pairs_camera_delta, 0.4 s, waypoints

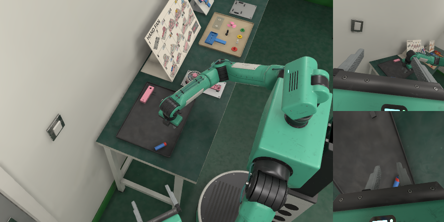R 23 64 1650, 4 39 92, 82 51 -25, 36. L -50 282 1068, -41 -73 55, 90 -41 13, 110. Base. Camera 1526, 1 -54 -84

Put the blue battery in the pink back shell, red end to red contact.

R: position x=-35 y=+46 z=-29 rotation rx=-5.7 ry=+6.2 rz=+15.4 grip=-1 | L: position x=+0 y=+0 z=+0 rotation rx=+0.0 ry=-0.1 rz=+0.1 | base forward=+0 left=+0 turn_left=+0.0
